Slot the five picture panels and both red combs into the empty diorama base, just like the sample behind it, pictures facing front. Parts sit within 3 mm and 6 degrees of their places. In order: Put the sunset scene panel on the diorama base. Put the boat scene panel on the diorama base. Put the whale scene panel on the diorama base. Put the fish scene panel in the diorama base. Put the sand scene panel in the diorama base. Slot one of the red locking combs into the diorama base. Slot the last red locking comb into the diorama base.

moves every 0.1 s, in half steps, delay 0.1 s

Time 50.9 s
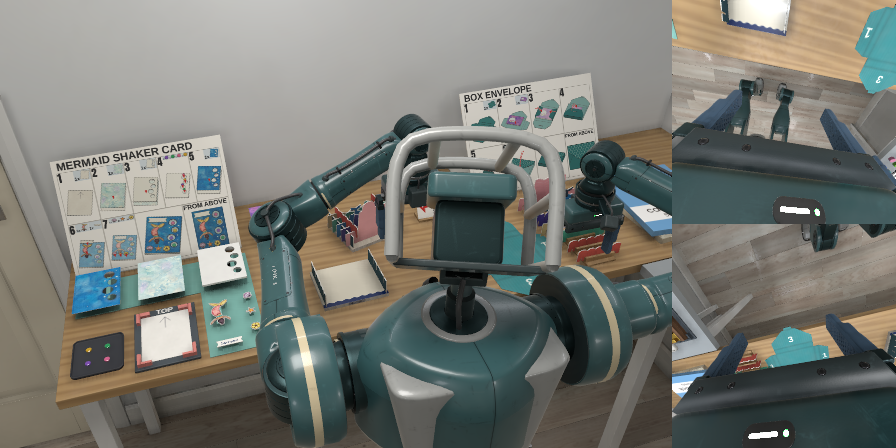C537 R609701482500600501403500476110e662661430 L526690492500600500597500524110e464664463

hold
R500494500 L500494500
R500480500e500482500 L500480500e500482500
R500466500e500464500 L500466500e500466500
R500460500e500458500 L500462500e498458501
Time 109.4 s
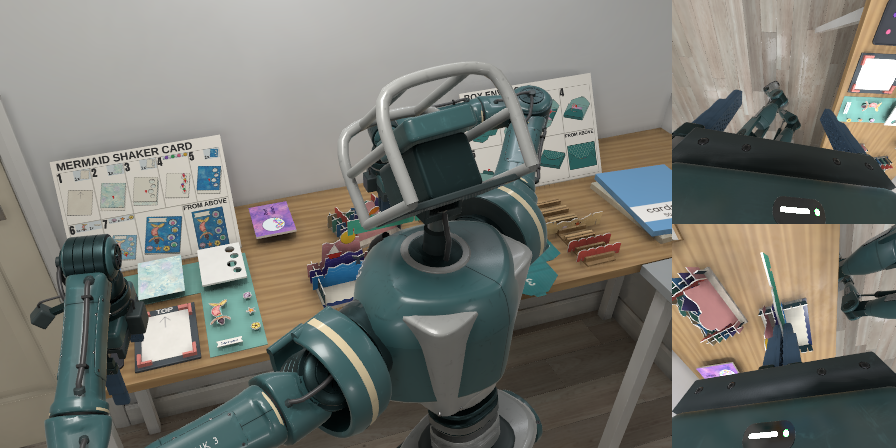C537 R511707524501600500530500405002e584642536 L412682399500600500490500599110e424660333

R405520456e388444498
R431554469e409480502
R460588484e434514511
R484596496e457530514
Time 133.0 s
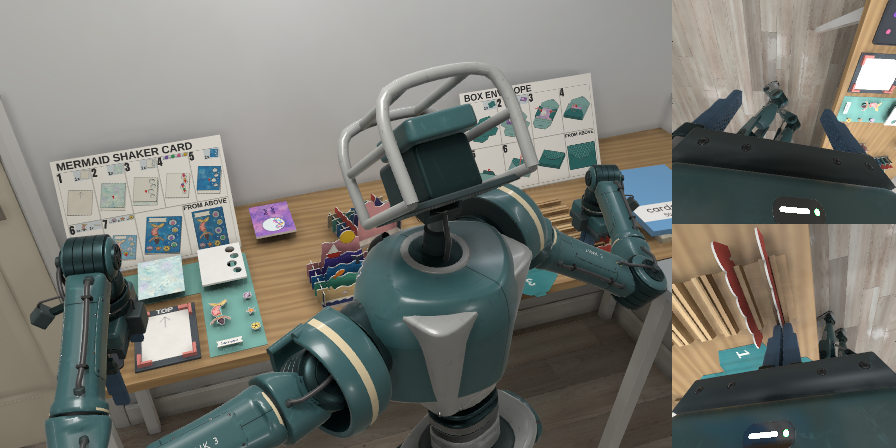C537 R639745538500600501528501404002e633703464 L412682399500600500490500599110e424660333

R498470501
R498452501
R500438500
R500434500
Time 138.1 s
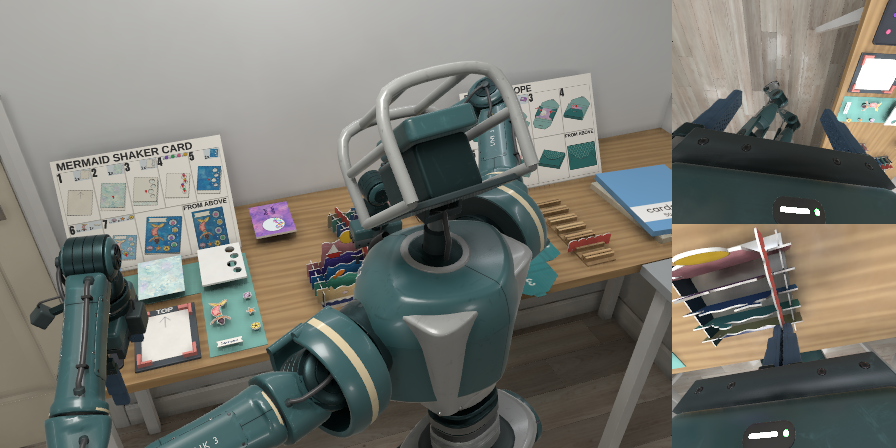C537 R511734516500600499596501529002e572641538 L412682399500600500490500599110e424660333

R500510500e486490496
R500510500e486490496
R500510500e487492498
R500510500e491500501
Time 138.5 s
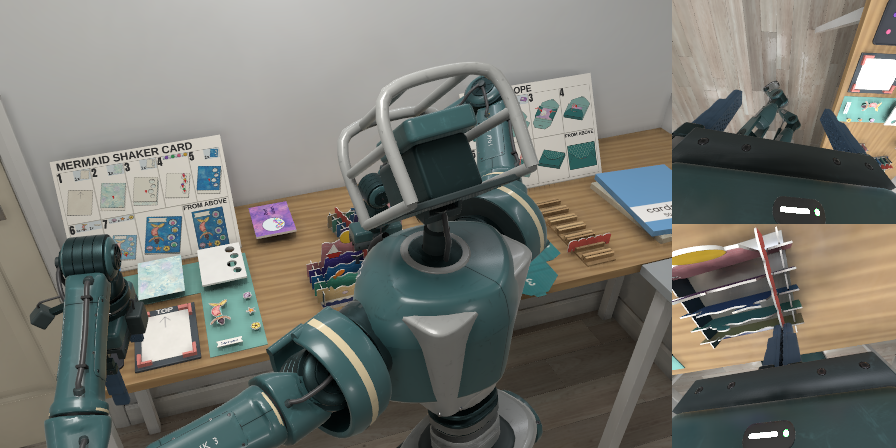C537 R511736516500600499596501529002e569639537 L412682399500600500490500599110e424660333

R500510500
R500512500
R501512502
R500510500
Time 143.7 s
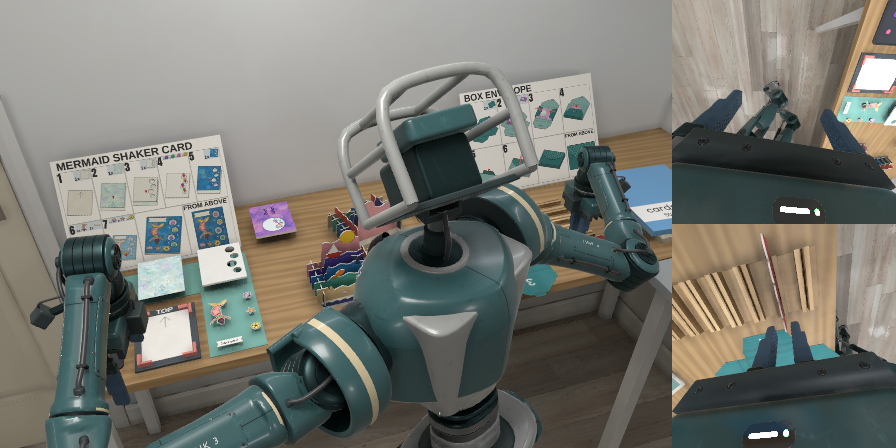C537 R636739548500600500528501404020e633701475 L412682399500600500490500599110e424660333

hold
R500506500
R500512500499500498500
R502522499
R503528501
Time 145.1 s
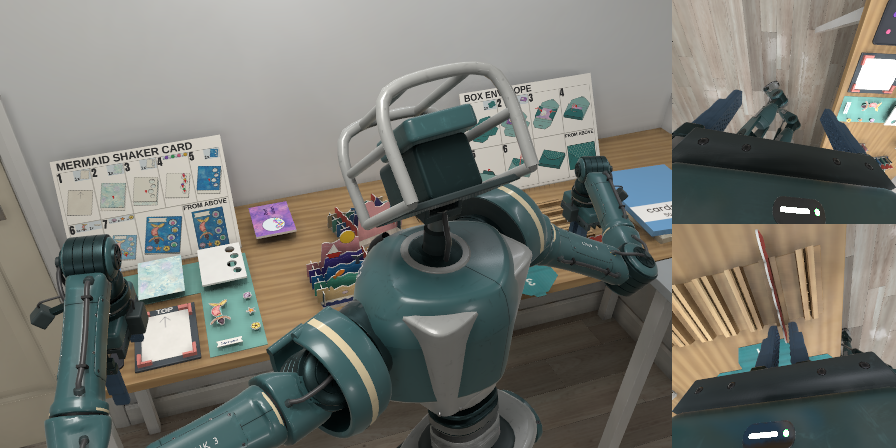C537 R636746548501600501528500404006e632703474 L412682399500600500490500599110e424660333

hold
hold
R500498500
R500490500
R498478501
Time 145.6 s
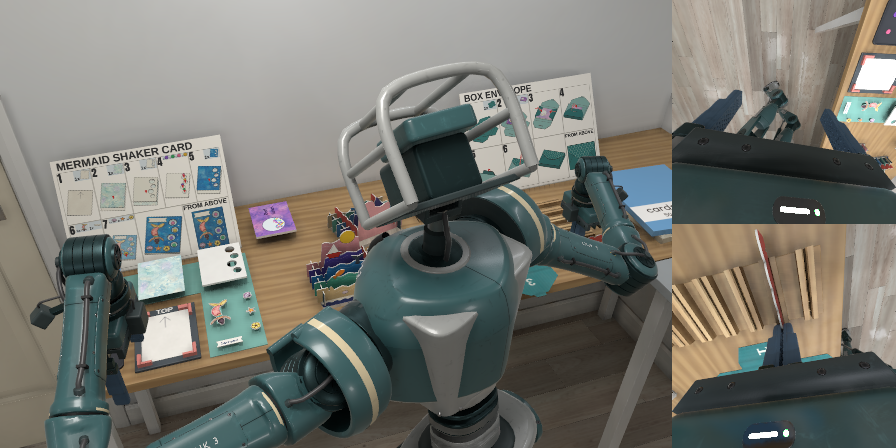C537 R636745548501600501528500404002e632702474 L412682399500600500490500599110e424660333

R498460501
R500444500
R500436500
R500438500
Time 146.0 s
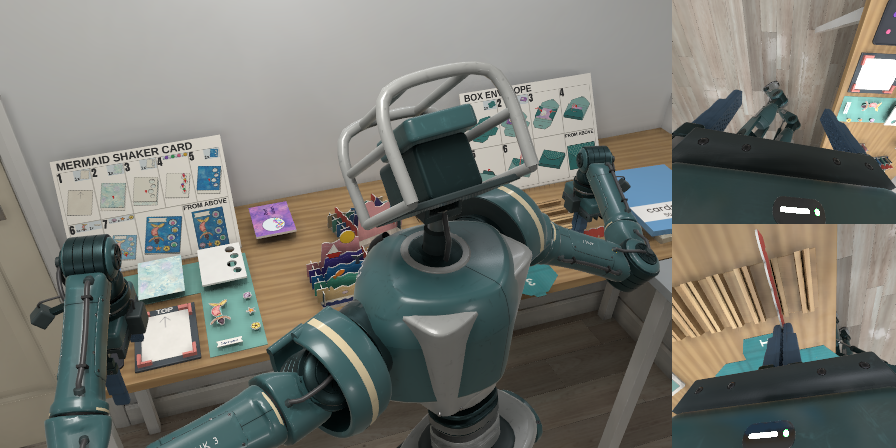C537 R636736548501600501528501404002e633699475 L412682399500600500490500599110e424660333

R498452501
R500470500
R500488500
R500496500
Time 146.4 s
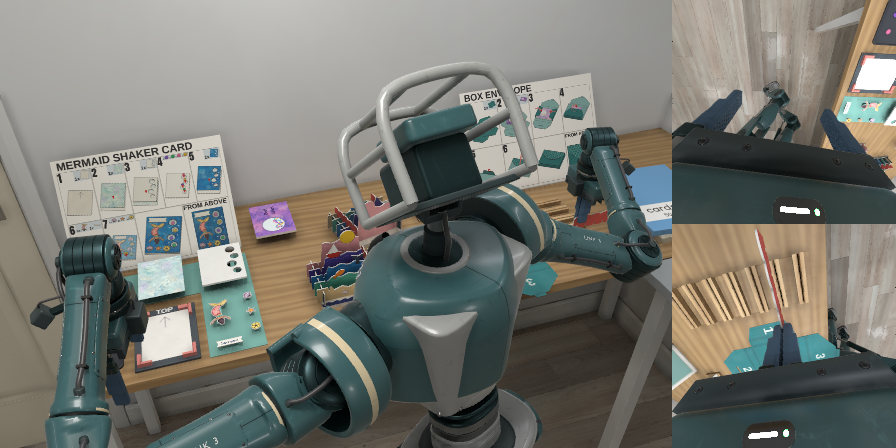C537 R636727548501600501528500404002e634697477 L412682399500600500490500599110e424660333

hold
hold
hold
B502505501
B506513503
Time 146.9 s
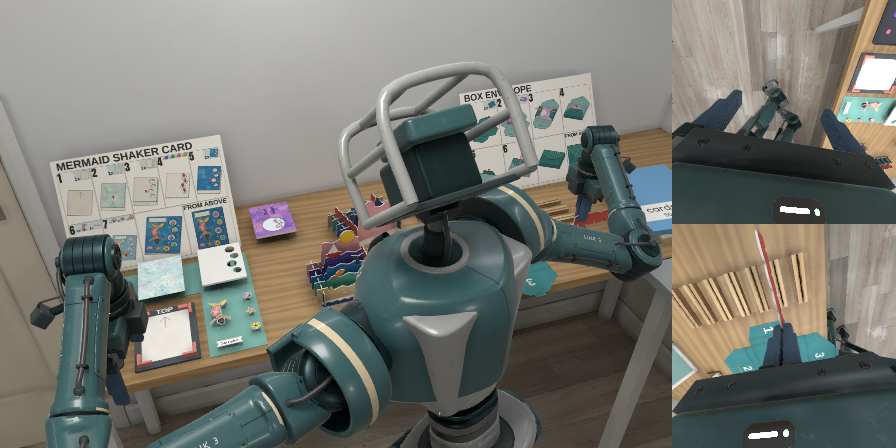C537 R636726548501600501528500404002e633697477 L412682399500600500490500599110e424660333

B510521506
B513526507
B513527507
B512524506
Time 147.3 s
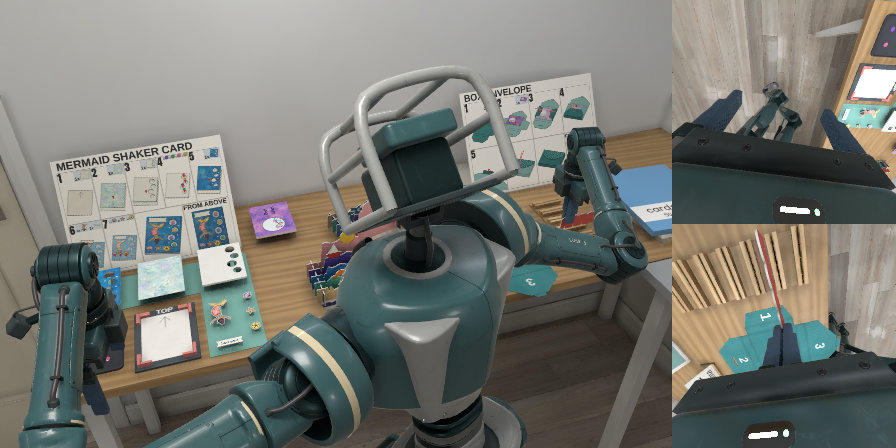C537 R624726546501600501530500405002e622697475 L402682393500600500488500599110e415660327

B509518505
B505510503
hold
hold
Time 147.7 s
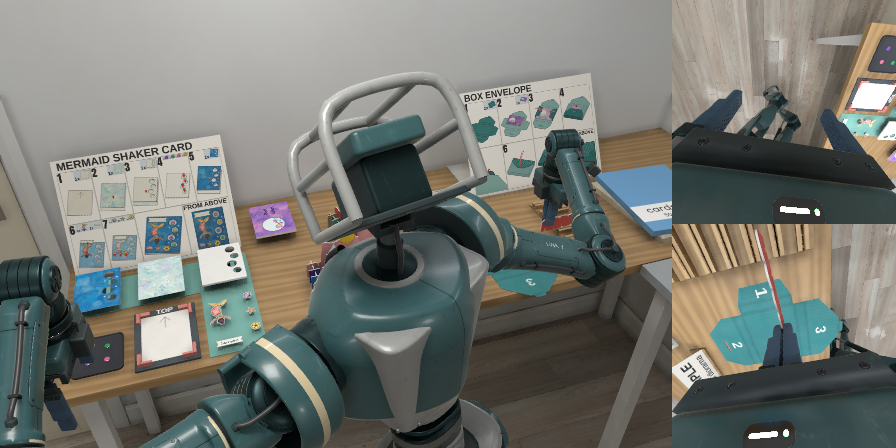C537 R615726545501600501531500405002e615697474 L395682389500600500487500599110e410660324

hold
hold
hold
hold
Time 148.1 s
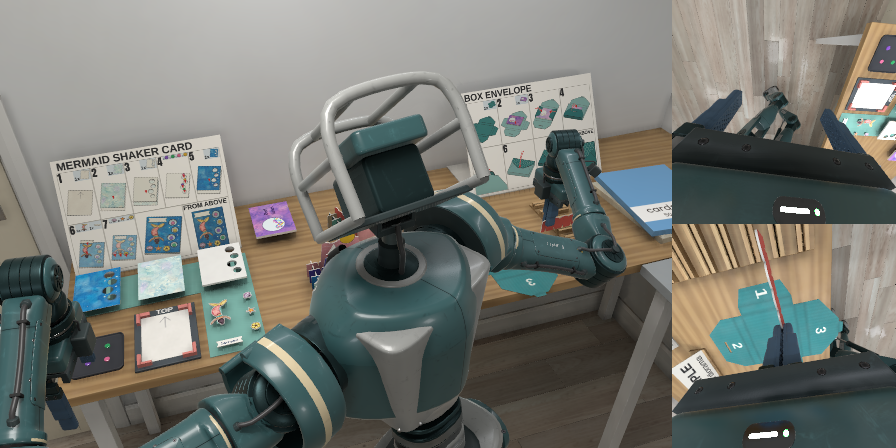C537 R616726545501600501531500405002e616697474 L396682389500600500487500599110e410660324

R500498500
R497488499
R493478500500498500500
R468470498500492500500
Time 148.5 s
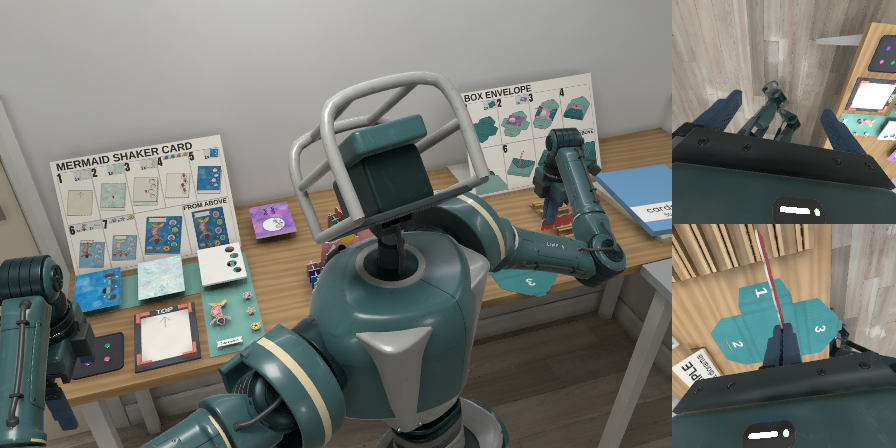C537 R615724545501600501531500405002e616696474 L396682389500600500487500599110e410660324

R441466495500486500500e502490508
R419472492500480500500e504486507
R403482489498474501500e503486512
R398488488498470501500e499488519
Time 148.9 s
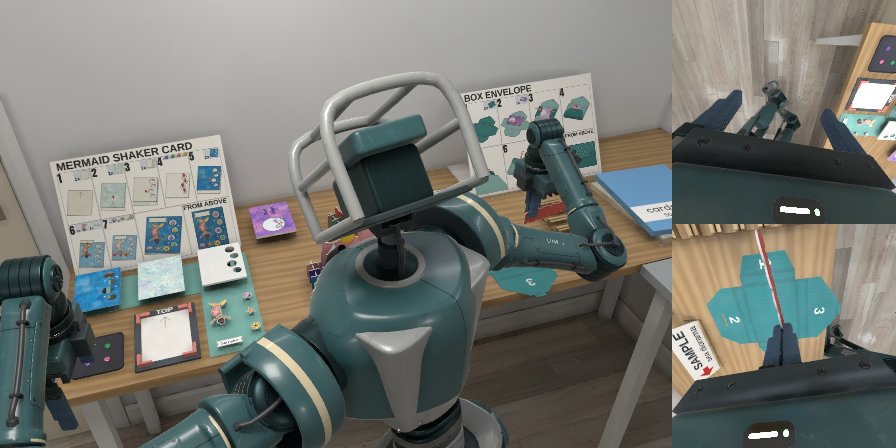C537 R598718543501600501545500411002e616694476 L395682389500600500487500599110e410660324

R396488489498468501500e497490527
R393486491499466503500e494486538
R394486490499466503500
R394488490499464503500
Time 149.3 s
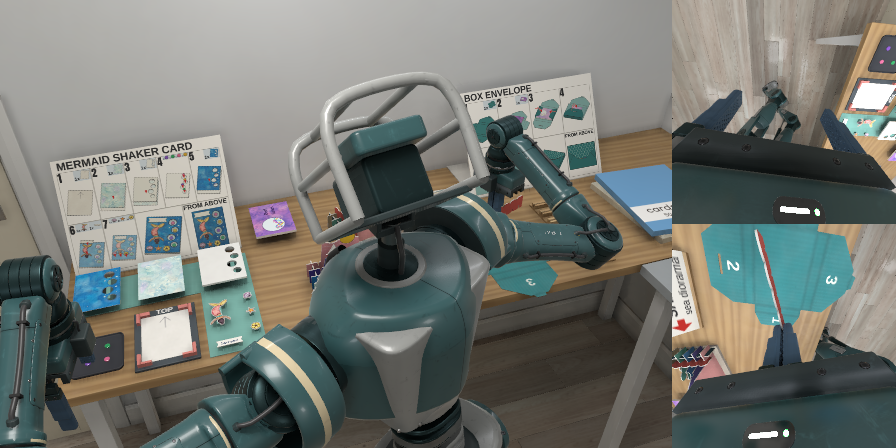C537 R576715540501600501566500425002e615691484 L395682389500600500487500599110e410660324

R393488488500462500500
R393488488500460500500
R394488485499460503500
R393488484499460503500
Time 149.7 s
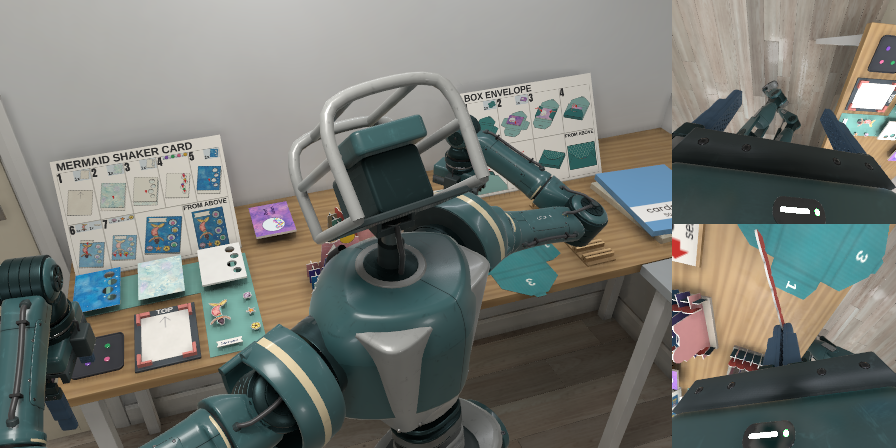C537 R552713537501600501585500447002e610685498 L395682389500600500487500599110e410660324

R395488483498460501500
R396488480499460503500
R395488475499460503500
R397488470501462502500
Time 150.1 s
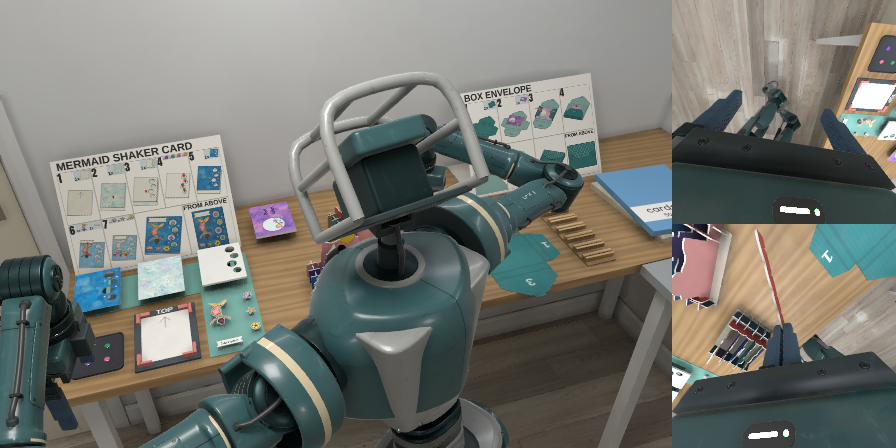C537 R530710532501600500597500476002e600674514 L396682389500600500487500599110e410660324

R398490469501462502500
R397492463499462503500e418416555
R400492456499466503500e415408545
R405492452499468503500e407414536
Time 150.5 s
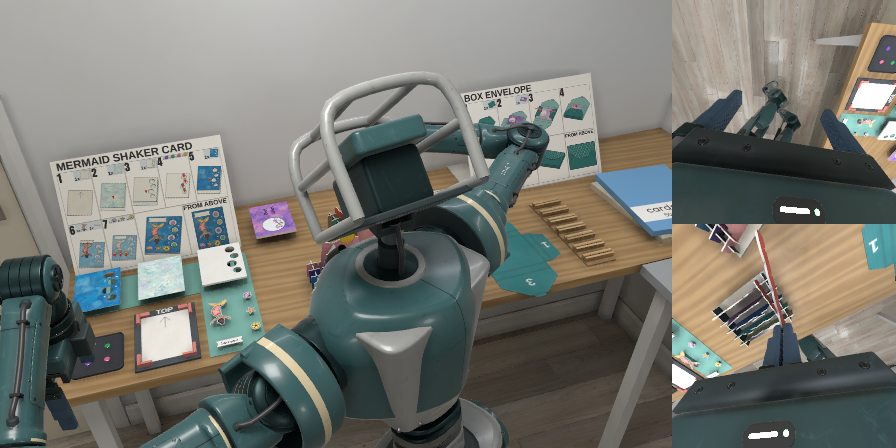C537 R508709523501600501600499503002e583656526 L395682389500600500487500599110e410660324

R406494446498468501500e399428529
R407498443499470503500e394428518
R409508444499474503500e391434508
R428540456499482503500e402452502
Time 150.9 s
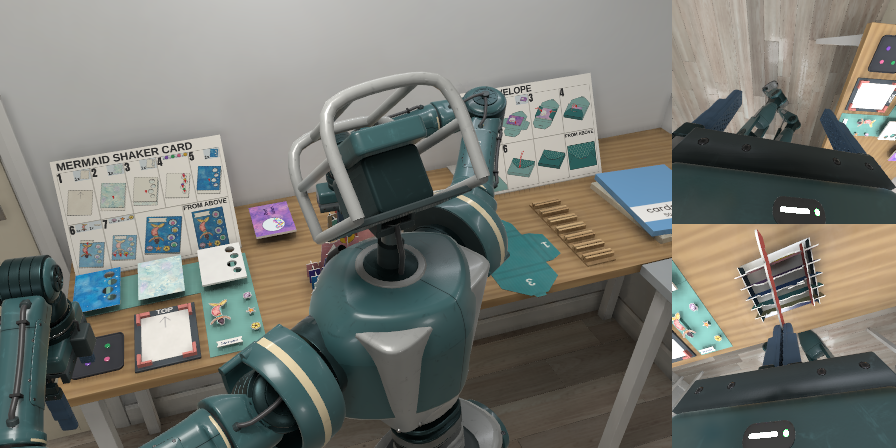C537 R489709511501600500597499525002e560640531 L395682389500600500487500599110e410660324

R452572473499490503500e419478501
R475584489499496503500e446506506
R490580499501498502500e465522511
R497558502
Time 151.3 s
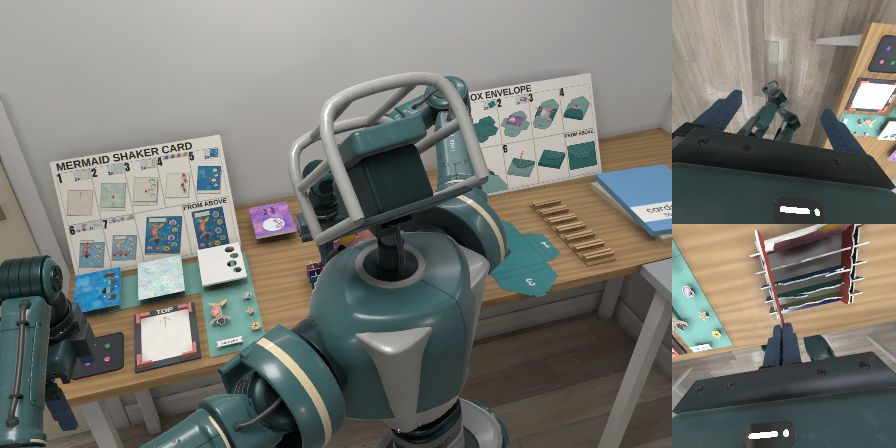C537 R483725507501600500596499529002e546639532 L395682389500600500487500599110e410660324

R498536501
R498516501
hold
hold
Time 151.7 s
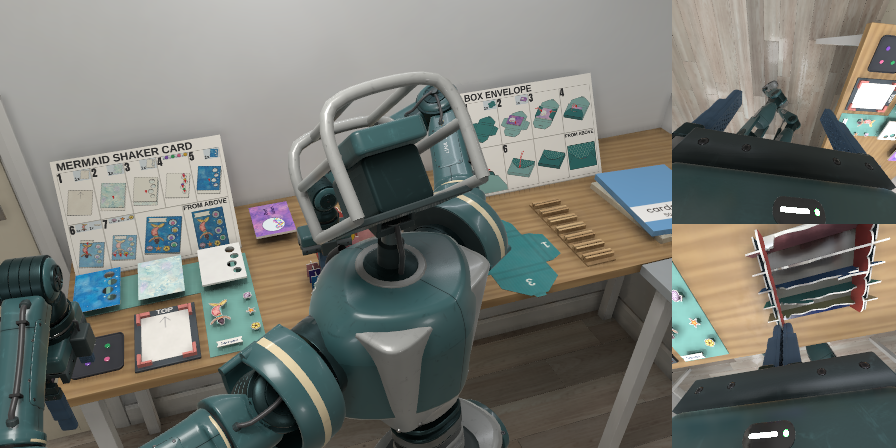C537 R483730507500600500596500530002e544641533 L395682389500600500487500599110e410660324

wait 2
R501502502
R501506502
R501508502
R499510503
R499510503
